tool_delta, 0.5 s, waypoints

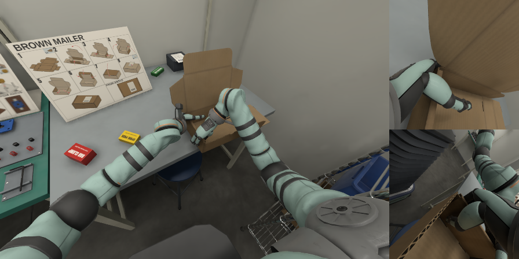R 56 460 310, -10 99 6, -82 -5 -58, 3, tips 13 33 102, 16 49 104, 4 48 104. L 46 430 430, 87 16 46, 46 -56 -69, 62, tips 13 -2 105, 17 -76 106, 4 -77 105. Base. Head -22 40. Camera 1295, 6 77 63, 100 -8 0

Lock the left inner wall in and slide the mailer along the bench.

R500500500500500500497t502526486i501480490m500492496 L487497503504499527501t500500500i500500500m499500500 B500500500
